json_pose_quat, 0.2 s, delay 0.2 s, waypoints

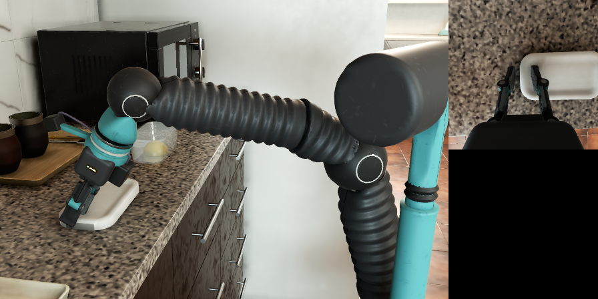R 316 528 932, 40 33 -86, 71 -70 6, 30. Camera -418 728 1274, 79 -53 -31, -56 -83 -1
{"arm": {"position": [0.316, 0.528, 0.932], "rotation": [0.075, -0.886, -0.378, -0.258], "gripper": 0.030}}

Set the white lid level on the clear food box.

{"arm": {"position": [0.316, 0.527, 0.931], "rotation": [0.075, -0.886, -0.379, -0.256], "gripper": 0.000}}
